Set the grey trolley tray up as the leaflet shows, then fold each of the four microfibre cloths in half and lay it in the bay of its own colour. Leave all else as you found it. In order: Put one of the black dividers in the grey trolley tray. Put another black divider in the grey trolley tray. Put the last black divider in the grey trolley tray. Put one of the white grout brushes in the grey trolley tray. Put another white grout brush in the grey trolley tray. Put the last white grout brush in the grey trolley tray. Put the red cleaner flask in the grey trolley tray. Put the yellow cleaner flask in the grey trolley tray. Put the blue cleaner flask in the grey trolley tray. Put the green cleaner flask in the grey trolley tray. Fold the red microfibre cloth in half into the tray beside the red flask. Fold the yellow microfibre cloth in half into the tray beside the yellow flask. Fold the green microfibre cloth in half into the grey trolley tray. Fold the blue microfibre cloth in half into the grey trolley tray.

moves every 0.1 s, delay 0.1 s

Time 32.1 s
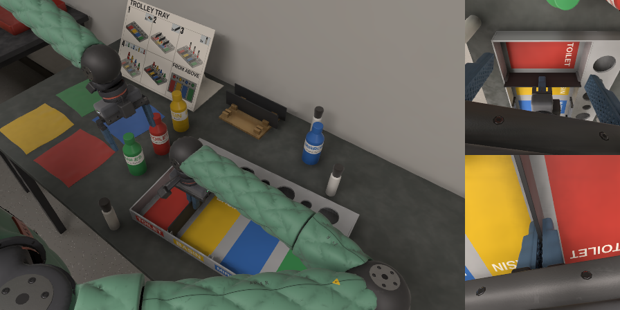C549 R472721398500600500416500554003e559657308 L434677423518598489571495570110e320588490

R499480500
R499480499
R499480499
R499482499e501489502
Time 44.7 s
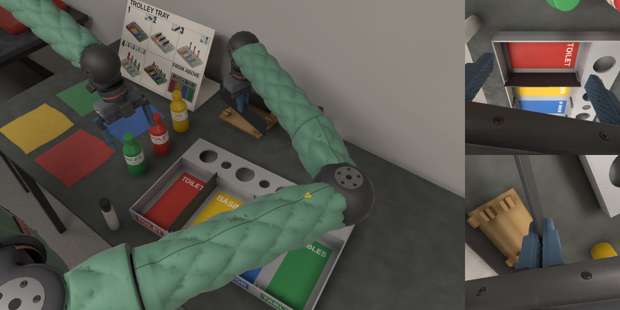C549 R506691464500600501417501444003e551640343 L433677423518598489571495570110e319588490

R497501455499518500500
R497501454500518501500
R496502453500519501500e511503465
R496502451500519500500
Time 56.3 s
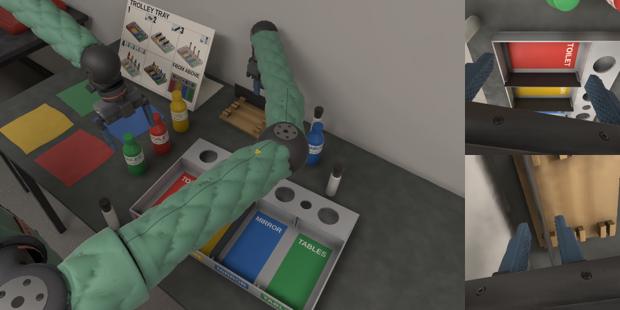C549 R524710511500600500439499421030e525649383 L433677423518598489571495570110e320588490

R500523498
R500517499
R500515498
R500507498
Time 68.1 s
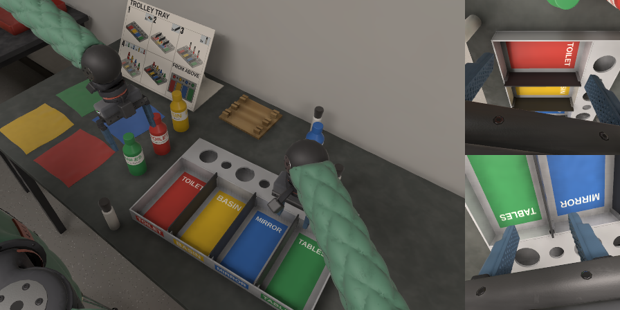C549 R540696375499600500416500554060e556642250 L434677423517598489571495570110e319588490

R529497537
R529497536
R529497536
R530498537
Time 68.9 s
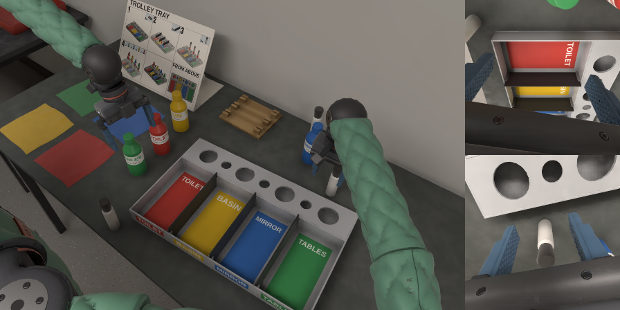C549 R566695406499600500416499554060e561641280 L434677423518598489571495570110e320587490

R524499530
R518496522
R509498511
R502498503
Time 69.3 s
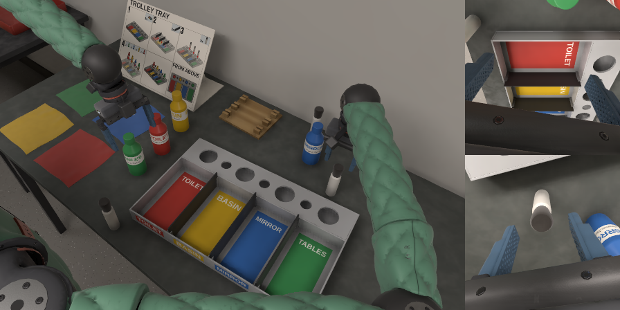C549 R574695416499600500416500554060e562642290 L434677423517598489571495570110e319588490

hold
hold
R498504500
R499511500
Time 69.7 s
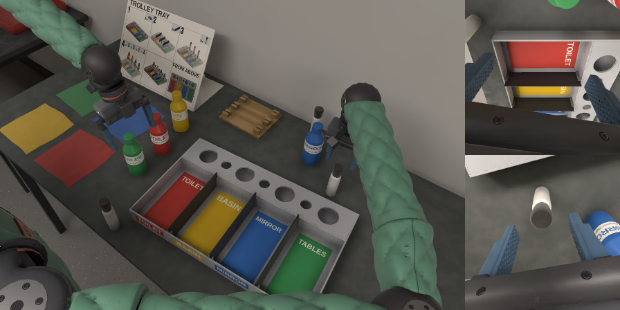C549 R574695416500600500416500554060e562642290 L434677423517598489571495570110e319588490

R499518500
R499520499
R499522499
R499522499
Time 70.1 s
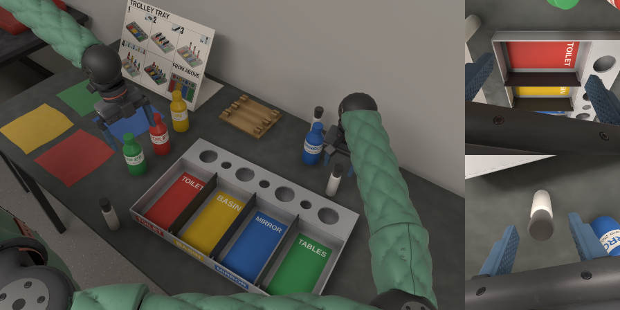C549 R574704416500600500416500554060e562646290 L434677423517598489571495570110e319588490

R499523500e500508509
R499522500 Le503504502
R499518500e499510507
R499512500e499510507
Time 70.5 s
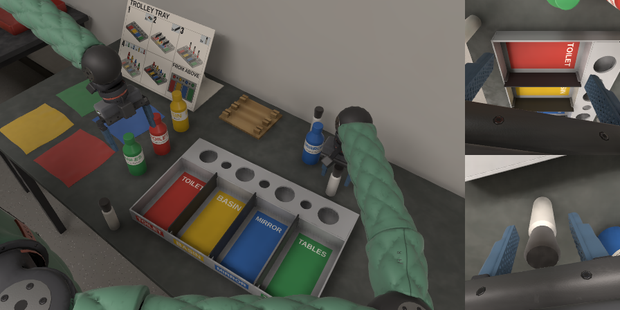C549 R575714416500600500416500554060e562648290 L434677423518598489571495570110e319588490

R498509499
hold
hold
hold
R499498500500500500460
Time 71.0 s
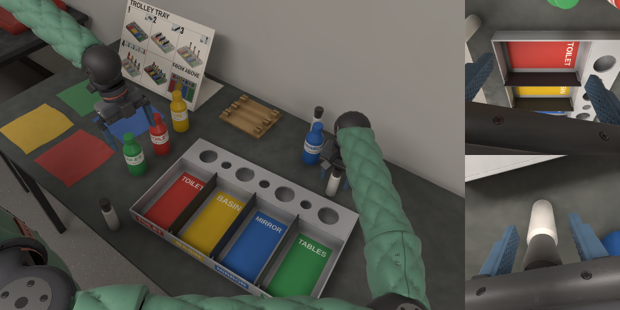C549 R575716416500600500416500554060e562649290 L434677423517598489571495570110e319588490

R499498499500500500460
R498498499500500499460
hold
R499498500500500500461
hold
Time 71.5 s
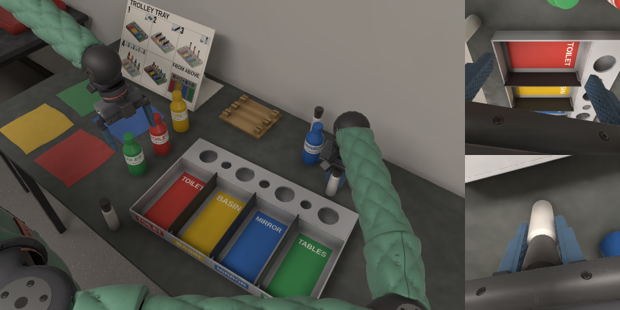C549 R574716416500600500416500554029e562649290 L434677423517598489571495570110e319588490

hold
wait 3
R498491500
R498482500
R499473500
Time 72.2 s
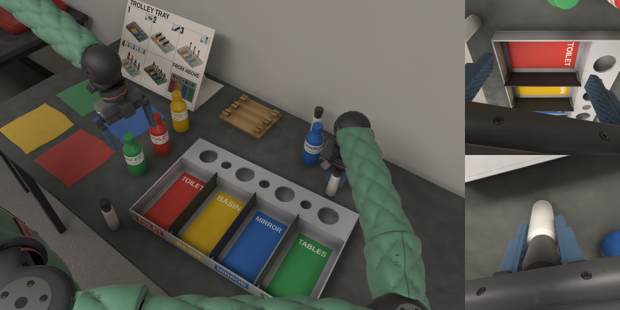C549 R574715416500600500416500554029e562648290 L434677423517598489571495570110e319588490

R499468499
R496466498
R493469495e500491501
R485477488e500492495 Le503503501
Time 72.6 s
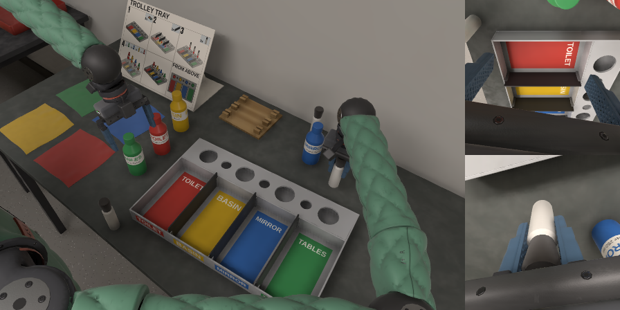C549 R574702416500600500416500554029e562644289 L434677423518598489571495570110e319588490

R477485481e500495488
R471494477e499503483
R470494477e499500484 Le503502502
R470499476e499499484
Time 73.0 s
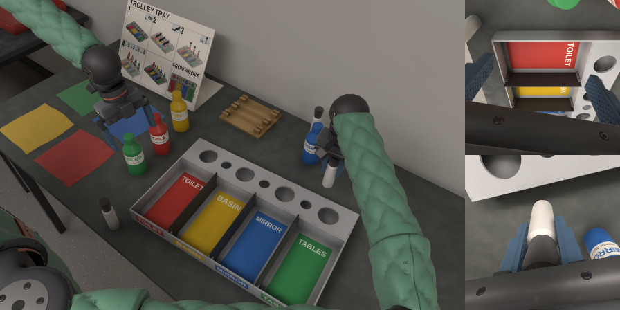C549 R564697408500600500416500554029e561642280 L434677423518598489571495570110e320587490

R471500476
R475497481
R479500484
R486505490
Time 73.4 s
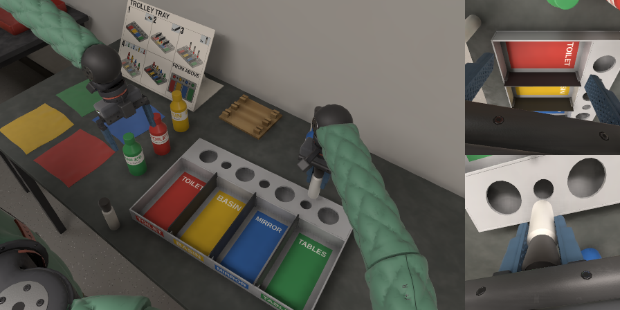C549 R554698399500600500416500554029e561643272 L434677423518598489571495570110e319589490

R493507495
R497508498
R498506499
hold
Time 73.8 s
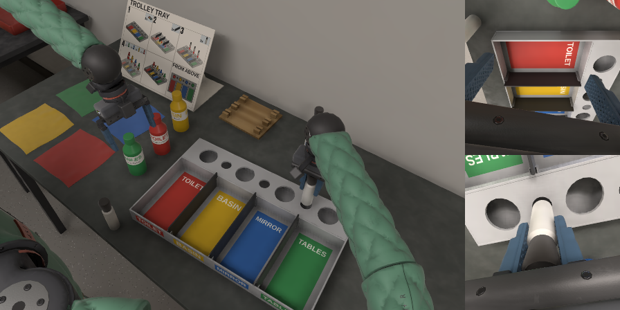C549 R551701397500600500416500554029e560644270 L434677423517598489571495570110e319589490

hold
R499498500
hold
hold
R499499500
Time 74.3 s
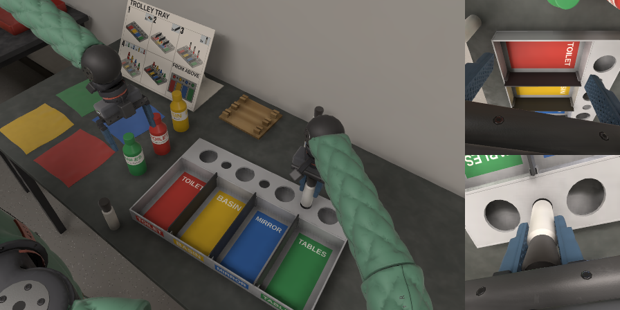C549 R551702397500600500416500554029e560644270 L434677423517598489571495570110e319589490

R499500500
R499501500
R499502500
R499503500
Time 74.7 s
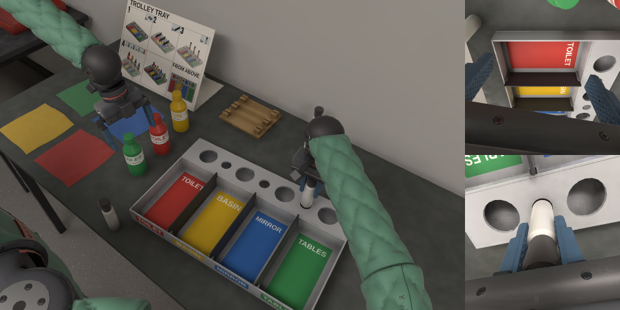C549 R551703397500600500416500554029e560645271 L434677423517598489571495570110e319589490

R499503500
R499503500
R499502500
R498502500
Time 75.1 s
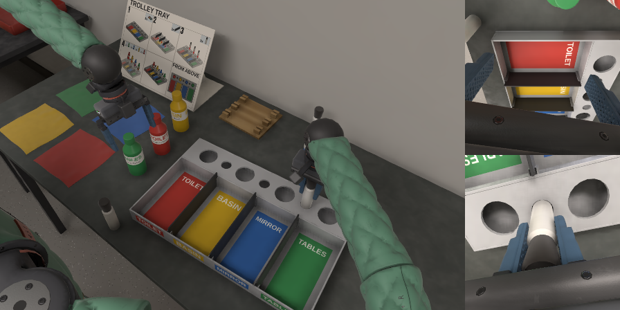C549 R552705397500600500416500554029e560645271 L434677423517598489571495570110e319589490

R498501500
hold
hold
R499501500
R499504500
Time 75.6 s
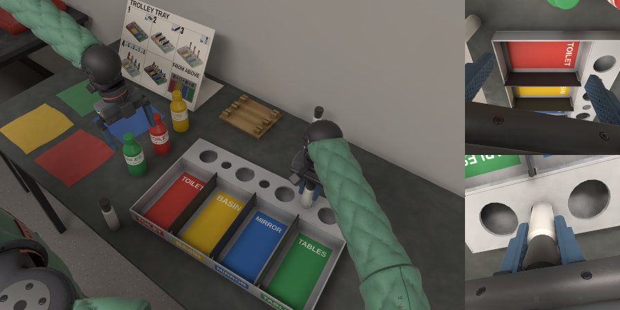C549 R551706397500600500416500554029e560646271 L434677423517598489571495570110e319589490

R499507499
R499509499
R499510499
R498511500
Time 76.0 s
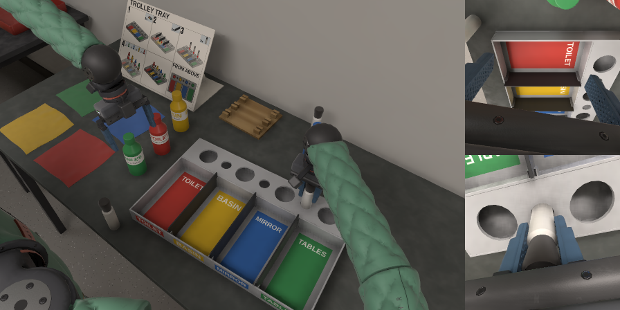C549 R552710397500600500416500554029e560647271 L434677423517598489571495570110e319589490

R498509500e501501506
R499507500e500501506
R499504500
R499504500
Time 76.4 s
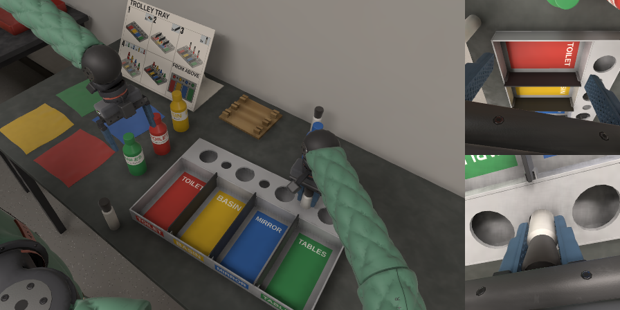C549 R552714397500600500416500554029e560647271 L434677423517598489571495570110e320587490

R499504499
R499502500
R499503500
R499504500
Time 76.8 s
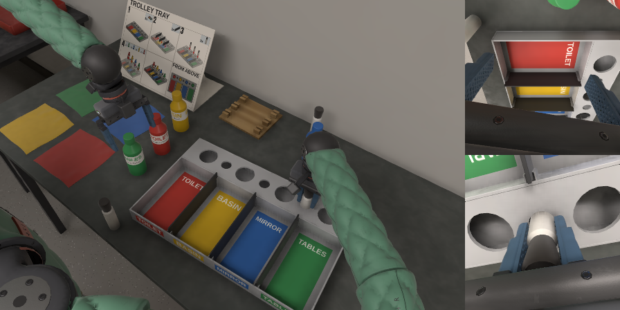C549 R551715397500600500416500554029e560648271 L434677423518598489571495570110e320587490

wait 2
R499502500
R499500500
R499498500
R499497499
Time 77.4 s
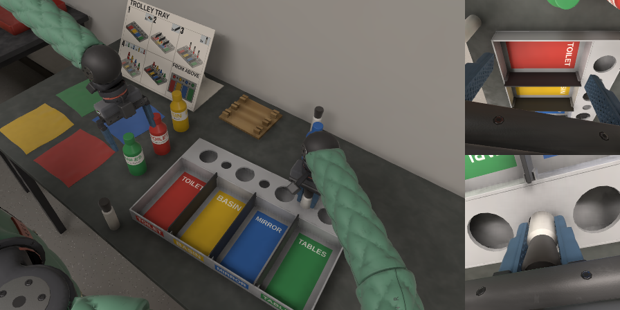C549 R551715397500600499416500554029e560648272 L434677423517598489571495570110e320588490

R499496499
hold
hold
hold
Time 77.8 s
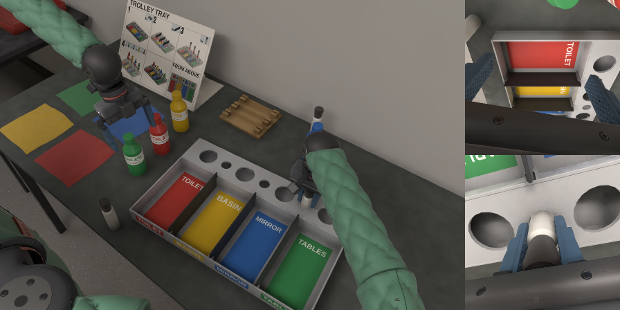C549 R552715397500600500416500554029e560648271 L434677423517598489571495570110e320587490

R499500500
R499502500
hold
hold
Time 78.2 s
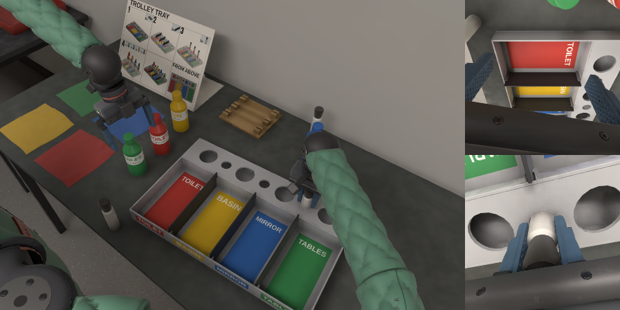C549 R552715397500600500416500554029e560648271 L434677423517598489571495570110e320587490

R499500500500500500531
hold
hold
hold
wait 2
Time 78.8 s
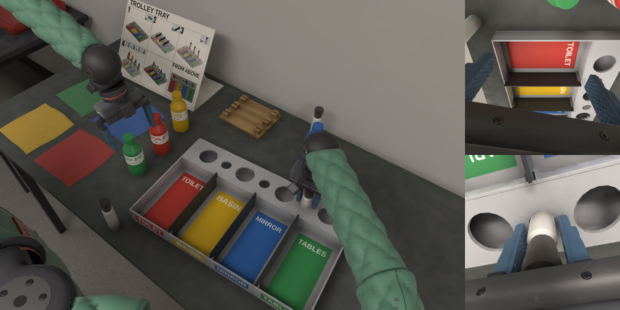C549 R552716397500600500416500554059e560648271 L434677423517598489571495570110e320587490

hold
hold
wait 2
R498490500
R498479500
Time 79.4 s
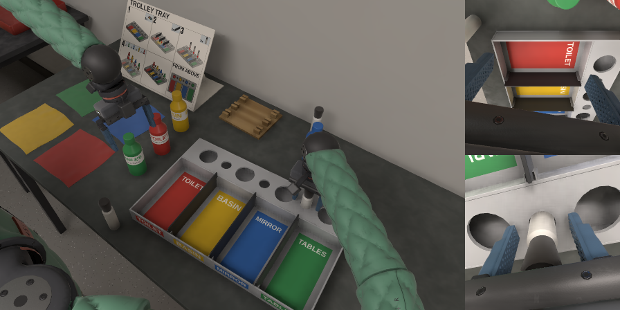C549 R552715397500600500416500554060e560648271 L434677423517598489571495570110e320587490

R499468500
R499461500
R499458500e501488506
R499458501e502487507 Le503504502
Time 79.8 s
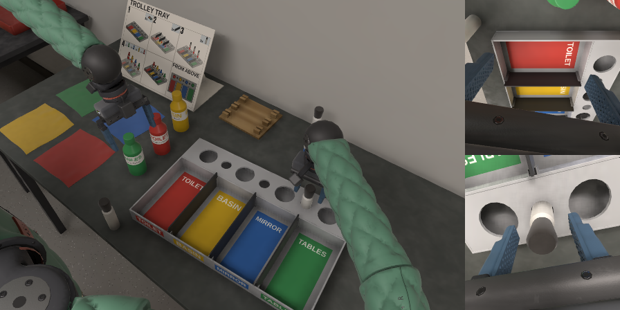C549 R552702397500600500416500554060e560644271 L434677423518598489571495570110e320587490

R500461508e503487514
R501467517500501500500 Le501508501
R505473532500502500500e505493538
R507485542500503500500
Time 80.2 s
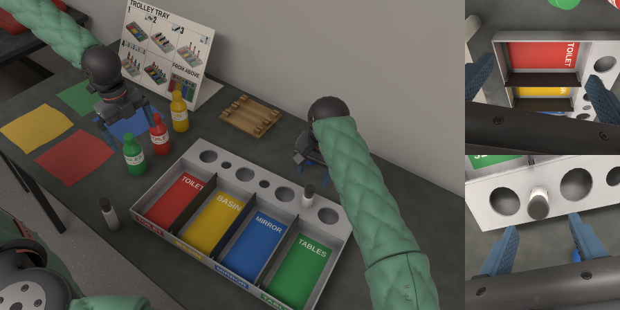C549 R553687402500600500416500554060e561638278 L434677423518598489571495570110e319588490

R508495549500504500500
R509495552500504499500
R508497551500503499500
R508496551500503499500e496499557
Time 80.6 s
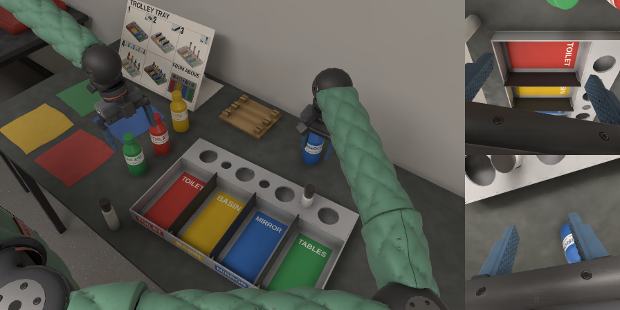C549 R557685422500600500419500559060e562639299 L434677423517598489571495570110e320588490

R508496550500503499500e494499556
R508496550501503499500e492500556
R508498551501503499500e489502557
R509497550501504499500e487501557
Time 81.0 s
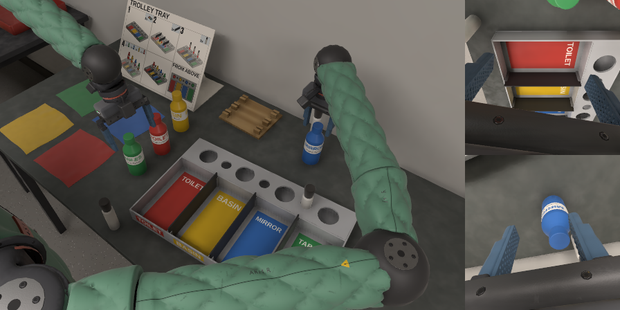C549 R561684444500600500422500562060e559638320 L434677423517598489571495570110e320587490

R509498550500504499500e483501558
R509499546500504499500e482500556
R508504541e482504551
R509508533501502499500e484507543
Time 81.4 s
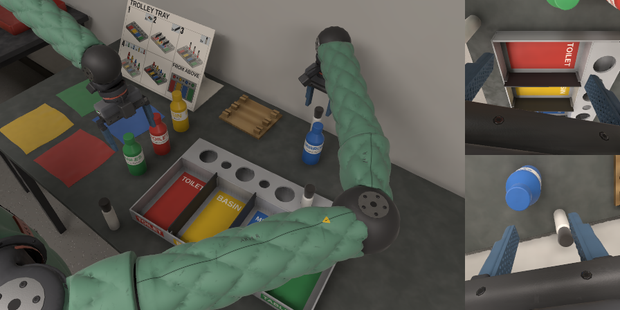C549 R565684464500600499425500566060e553637340 L434677423517598489571495570110e320587490

R510517525e485509536
R511521521
R509519516501501500500
R506515510
